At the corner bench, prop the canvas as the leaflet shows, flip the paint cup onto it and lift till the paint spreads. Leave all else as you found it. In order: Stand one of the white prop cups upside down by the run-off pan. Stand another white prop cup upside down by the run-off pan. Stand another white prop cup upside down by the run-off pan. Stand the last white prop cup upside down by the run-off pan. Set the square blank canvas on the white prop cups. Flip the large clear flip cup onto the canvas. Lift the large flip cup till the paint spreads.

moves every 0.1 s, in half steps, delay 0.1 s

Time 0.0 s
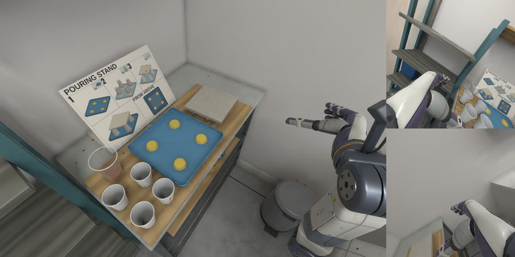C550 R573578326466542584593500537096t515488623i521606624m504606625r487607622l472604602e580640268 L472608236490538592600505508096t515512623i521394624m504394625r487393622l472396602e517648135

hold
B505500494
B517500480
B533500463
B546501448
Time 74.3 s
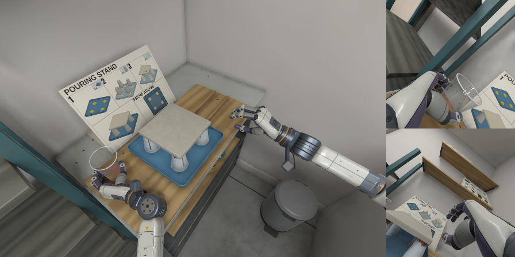C550 R539615355422542545463409521034t515522624i524571626m506572625r490540566l479539559e655633288 L427644325458512590591500542065t515495625i521414625m504416625r487419621l472418609e478656213

hold
L500496500
L500480500
L500460500
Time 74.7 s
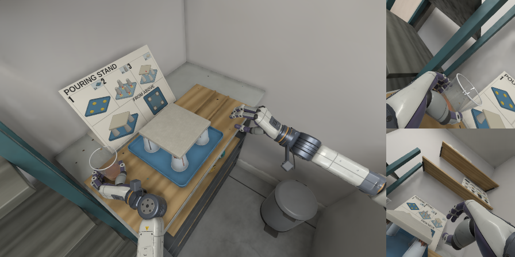C550 R539615355422542545463409521034t515522624i524571626m506572625r490540566l479539559e655633288 L427643325458512590591500543065t515495625i521414625m504416625r487419621l472418609e478656213

L500436500
L500418500
L498406501e484476523
L498404501e481472526
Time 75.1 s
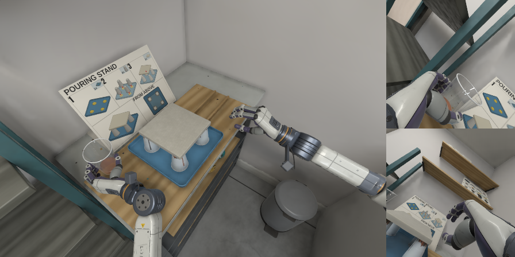C550 R539615355422542545463409521034t515522624i524571626m506572625r490540566l479539559e655633288 L427628325458512590591500542065t515495625i521414625m504416625r487419621l472418609e476653217

L507406507498502501500e486470530
L520412516496506505500e491472534
L541426531492512510500e496472534
L562448544490516514500e498474530
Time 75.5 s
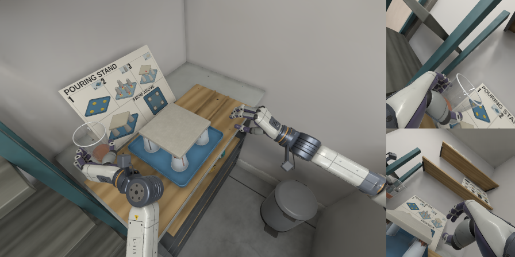C550 R539615355422542545463409521034t515522624i524571626m506572625r490540566l479539559e655633288 L431610328461514591592504539065t515494625i521414625m504416625r487419621l472418609e474647223

L575472554489520516500e486468523
L579490559488522518500e487472520
L580496560488524518500t499488500e486468523
L582498561486524519500e485462524
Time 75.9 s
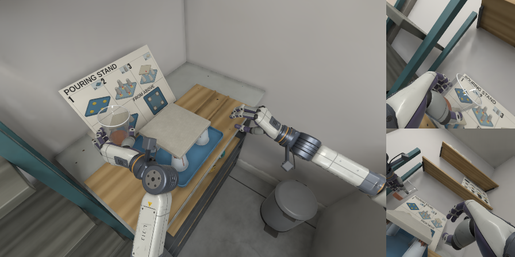C550 R539615355422542545463409521034t515522624i524571626m506572625r490540566l479539559e655633288 L448607340473518595595518524065t515494625i521414625m504416625r487419621l472418609e472641228

L584496560486524519500e480452527
L581500559486524519500e482448531
L576502555486524519500e483448530
L565506549486524519500t501488500e484452523
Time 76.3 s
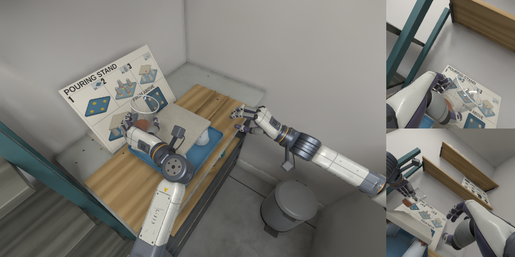C550 R539615355422542545463409521034t515522624i524571626m506572625r490540566l479539559e655633288 L465607352486524596594532506064t514494625i521414625m504416625r487419621l472418609e469631234

L540510529488522518500e478466507
L515512512492516513500e474480493
L500510500494510506500
R500500500
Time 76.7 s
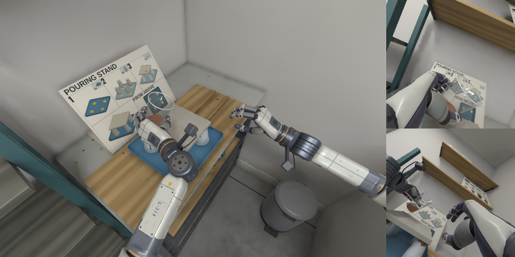C550 R539615355422542545463409521034t515522624i524571626m506572625r490540566l479539559e655633288 L470609356494530595591541493064t514494625i521414625m504416625r487419621l472418609e465626235

hold
hold
hold
Lt502488500
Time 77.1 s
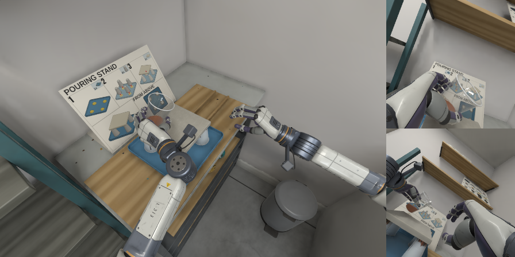C550 R539615355422542545463409521034t515522624i524571626m506572625r490540566l479539559e655633288 L470609356495530595591541492064t514494625i521414625m504416625r487419621l472418609e464626235

hold
hold
hold
hold
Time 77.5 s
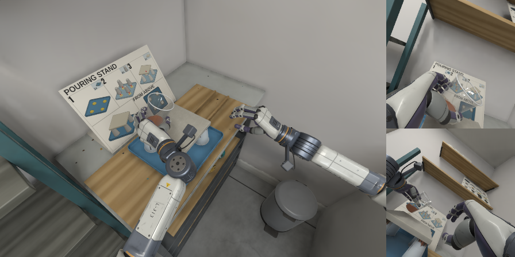C550 R539615355422542545463409521034t515522624i524571626m506572625r490540566l479539559e655633288 L470609356495530595591541492065t515495625i521414625m504416625r487419621l472418609e464626235

hold
hold
hold
hold
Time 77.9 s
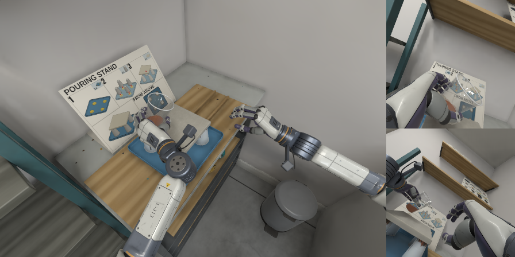C550 R539615355422542545463409521034t515522624i524571626m506572625r490540566l479539559e655633288 L470609356495530595591541492065t515495625i521414625m504416625r487419621l472418609e464626235

hold
hold
hold
hold
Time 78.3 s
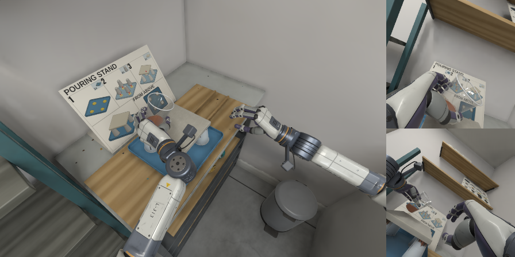C550 R539615355422542545463409521034t515522624i524571626m506572625r490540566l479539559e655633288 L470609356495530595591541492065t515495625i521414625m504416625r487419621l472418609e464626235

hold
hold
hold
hold
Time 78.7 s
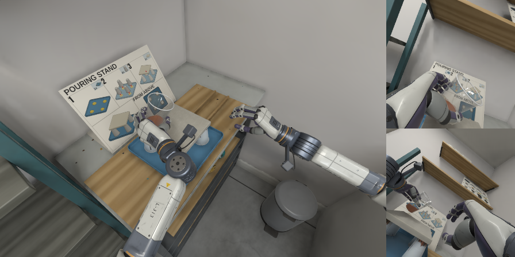C550 R539615355422542545463409521034t515522624i524571626m506572625r490540566l479539559e655633288 L470609356495530595591541492065t515495625i521414625m504416625r487419621l472418609e464626235

hold
hold
hold
hold
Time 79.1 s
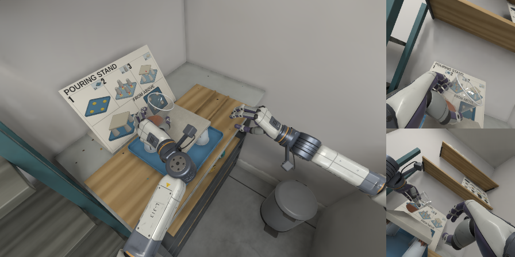C550 R539615355422542545463409521034t515522624i524571626m506572625r490540566l479539559e655633288 L470609356495530595591541492065t515495625i521414625m504416625r487419621l472418609e464626235

hold
L497504495480500546500
L495510492462500592500t500488500r501502500e460458493
L497522495452500614500e456446495
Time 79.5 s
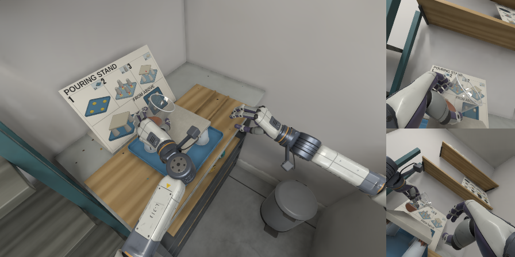C550 R539615355422542545463409521034t515522624i524571626m506572625r490540566l479539559e655633288 L469611355484539591575565485065t515495625i521414625m504416625r487419621l472418609e461622234

L504532500451502615500e468446502
L519518507451502615500e480442510
L530496514452500614500e491428520
L545484518452502617500e502418529
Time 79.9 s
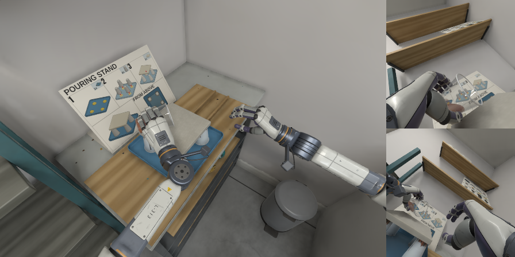C550 R539615355422542545463409521034t515522624i524571626m506572625r490540566l479539559e655633288 L471614356449540576507590457065t515495625i521414625m504416625r488420622l472418609e456610236

L552488521451502615500e513420532
L555502522451500615500e524424534
L556518524451500615500e534448535
L553538523451500615500e536494527
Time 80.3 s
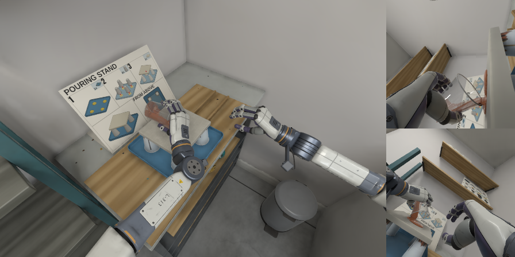C550 R539616355422542545463409521034t515522624i524571626m506572625r490540566l479539559e655634288 L481613360426512567446548431064t515495625i521414625m504416625r488420622l472418609e461595243

L549548521452500607500e531530515
L532542513469500570500e523546506
L512524504487502528500e506534498
hold
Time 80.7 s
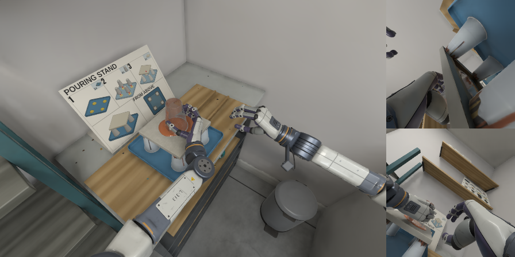C550 R539615355421542545463409521034t515522624i524571626m506572625r490540566l479539559e655633288 L487619363426488566433500426064t514494625i521414625m504416625r488419622l472418609e466601245

L499510498
hold
hold
hold
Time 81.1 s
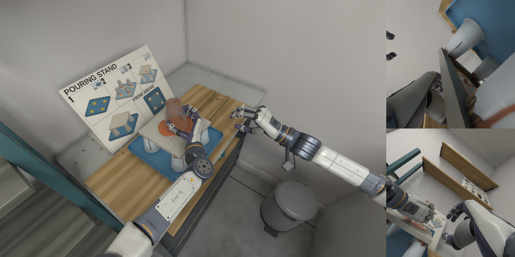C550 R539615355422542545463409521034t515522624i524571626m506572625r490540566l479539559e655633288 L488619363427488567433499426064t513494625i520414625m504416625r488419622l472418609e465602245

hold
hold
hold
hold
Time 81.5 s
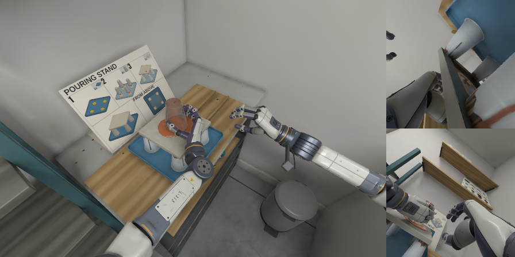C550 R539615355422542545463409521034t515522624i524571626m506572625r490540566l479539559e655633288 L488619363427488567433499426064t513494625i520414625m504416625r488419622l472418609e465602245

hold
hold
hold
L500502500
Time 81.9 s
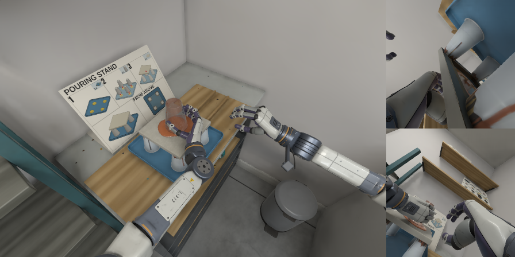C550 R539615355422542545463409521034t515522624i524571626m506572625r490540566l479539559e655633288 L488619363427488567433499426064t513494625i520414625m504416625r488419622l472418609e465602245

L500496500e498510497
L502488499e497512495
L502480496e495506496
L502472496e495506496
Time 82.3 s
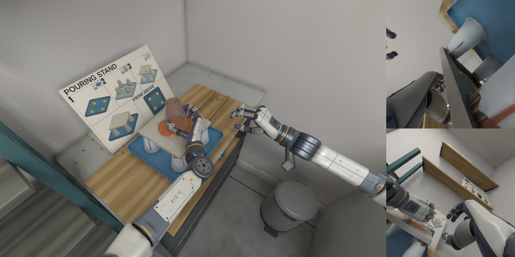C550 R539615355422542545463409521034t515522624i524571626m506572625r490540566l479539559e655633288 L488617363427489567433499426064t515494625i521414625m504416625r488420622l472418609e465603244

L502468496e495510496
L503460498
L502452496
L504446495503500501500t500488500l500501500
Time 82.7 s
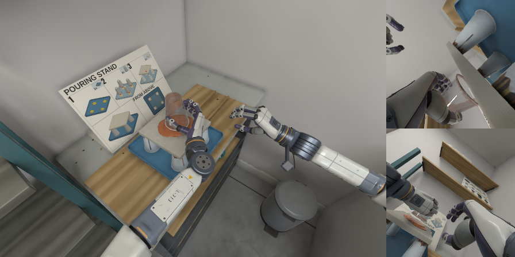C550 R539615355422542545463409521034t515522624i524571626m506572625r490540566l479539559e655633288 L489609362427489567433500426064t515494625i521414625m504416625r488420622l472418609e463603243

L504450495
L503458498
L502470499
L502484499
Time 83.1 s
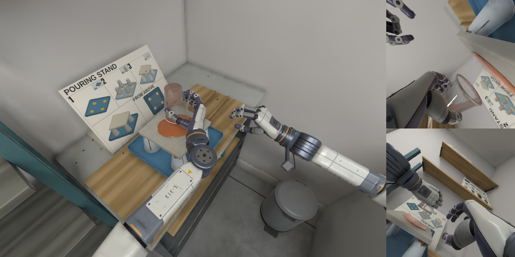C550 R539615355422542545463409521034t515522624i524571626m506572625r490540566l479539559e655633288 L489601361427488567433500426064t514494625i521414625m504416625r488420622l472419609e462598243

Lt499488499
hold
hold
hold
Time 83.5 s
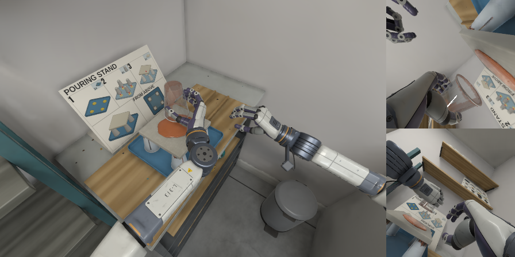C550 R539615355422542545463409521034t515522624i524571626m506572625r490540566l479539559e655633288 L489600361427488567433500426064t514494624i521414625m504416625r488419622l472419609e462598243

hold
hold
hold
hold
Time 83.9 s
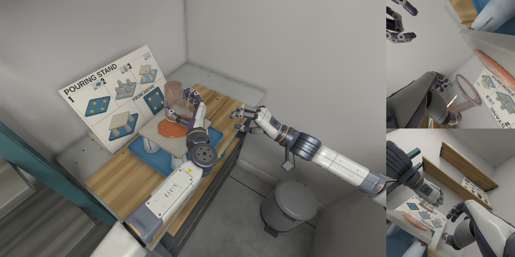C550 R539615355422542545463409521034t515522624i524571626m506572625r490540566l479539559e655633288 L489600361427488567433500426064t514494624i521414625m504416625r488419622l472419609e462598243

hold
hold
hold
L493498500506500484500
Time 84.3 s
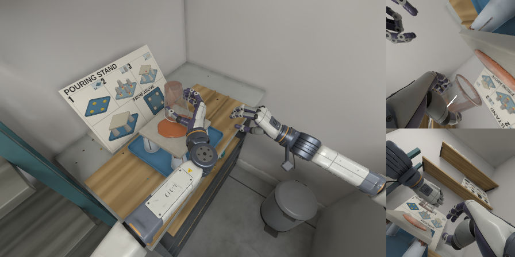C550 R539615355422542545463409521034t515522624i524571626m506572625r490540566l479539559e655633288 L489600361427488567433500426064t514494624i521414625m504416625r488419622l472419609e462598243

L484496498513500465500e496524493
L473492496524498444500e496546486
L467490493532498427500e495556482
L463490491533500419500
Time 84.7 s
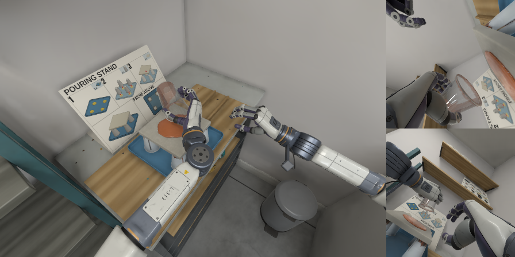C550 R539615355422542545463409521034t515522624i524571626m506572625r490540566l479539559e655633288 L485599360425505566439535428064t514494624i521414625m504416625r488419622l472419609e462606241

L462490489536500420500
L463492491535498418500
L463494491536498420500e518558488
L468498492536498420500e524554489
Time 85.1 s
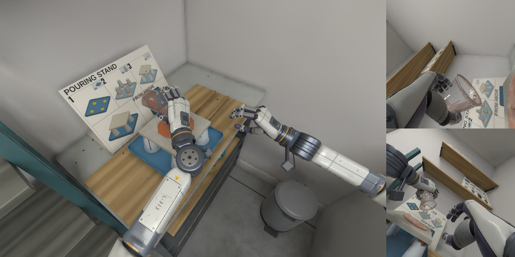C550 R539615355422542545463409521034t515522624i524571626m506572625r490540566l479539559e655633288 L478599359436530570473577442064t514494624i521414625m504416625r488419622l472419609e464619238

L473504491536498420500e521542491
L478508492535500418500e513526494
L481510493535500418500e507514496
L483512492535500418500e503510498
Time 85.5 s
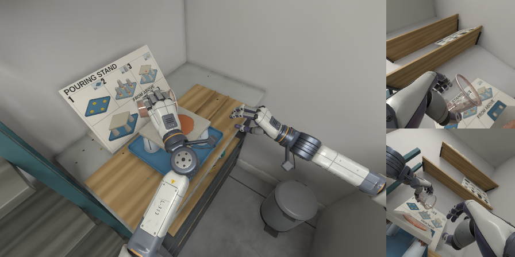C550 R539615355422542545463409521034t515522624i524571626m506572625r490540566l479539559e655633288 L474600357457543579523590464064t514494624i521414625m504416625r488419622l472419609e467625236

L482512490535498418500e500506496
L474514486534496421500e499514491
L464516478536494427500e506530484
L441518460535486437500e506546472
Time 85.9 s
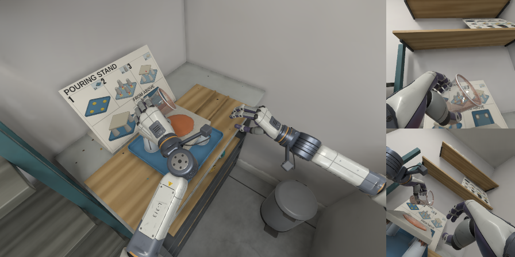C550 R539615355422542545463409521034t515522624i524571626m506572625r490540566l479539559e655633288 L469603355480539590570570485064t513494624i521414625m504416625r488419622l472419609e467629234

L421516444533480448500e501548464
L407516434531476456500e494546458
L405516430528474463500e494540461
L402518430527472464500e495536463
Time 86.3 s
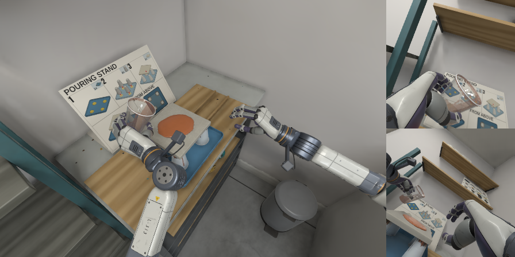C550 R539615355421542545463409521034t515522624i524571626m506572625r490540566l479539559e655633288 L452606342476526594590543511064t513494624i521414625m504416625r488419622l472419609e466638226

L406518432527472464500e498530468
L411528436527474464500e504530469
L420542442524476468500e507530470
L438566456519480474500e513532472
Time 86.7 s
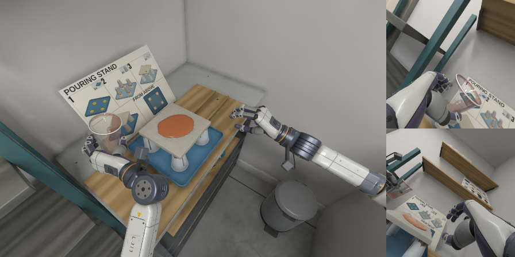C550 R539615355421542545463409521034t515522624i524571626m506572625r490540566l479539559e655633288 L433611329465516592593516532064t513494624i521414625m504416625r488419622l472419609e466645219

L460584471516484480500e518532476
L481596486510488486500e522530479
L495594496506492491500e524526485
L500590500504496495500e523522488
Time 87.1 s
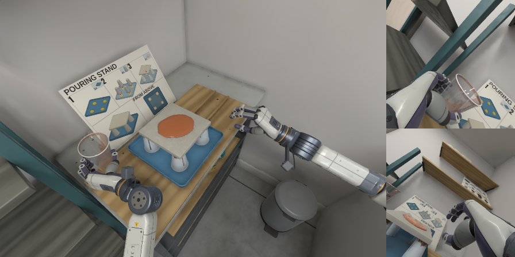C550 R539615355422542545463409521034t515522624i524571626m506572625r490540566l479539559e655633288 L427629325458513590591503542064t513494624i521414625m504416625r488419622l472419609e470651215

L502578499502496496500e518518491
L500558500
L500540500
L500526500
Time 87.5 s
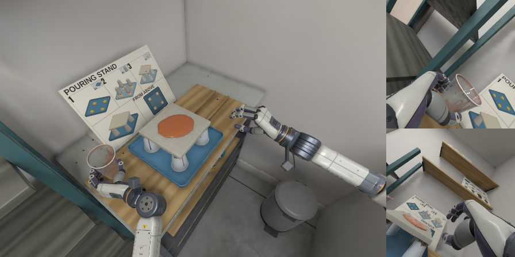C550 R539615355422542545463409521034t515522624i524571626m506572625r490540566l479539559e655633288 L427642325457512589590501543064t513494624i521414625m504416625r488419622l472419609e473653213

L502518499
L500510500
hold
hold
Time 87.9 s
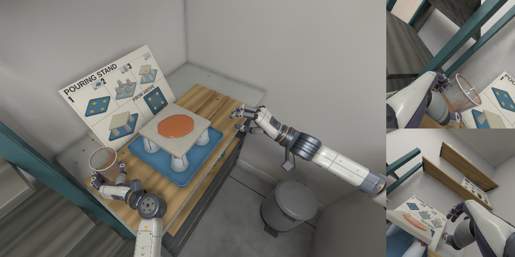C550 R539615355422542545463409521034t515522624i524571626m506572625r490540566l479539559e655633288 L427644325457512589590501543064t514494624i521414625m504416625r488419622l472419609e474654213

hold
hold
hold
hold
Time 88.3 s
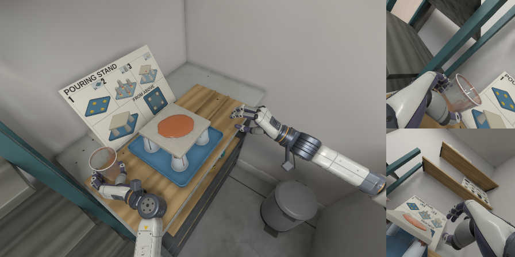C550 R539615355422542545463409521034t515522624i524571626m506572625r490540566l479539559e655633288 L427644325457513589590501543064t514494624i521414625m504416625r488419622l472419609e474654213

L500502500502500499500t500494500i500504500m500502500r500501500
Lt499500500i499500500m500501500r500501500
Lt500502500i500498500m500498500r500498500l500498500
Lt500504500i500496500m500495500r500495500l500497500
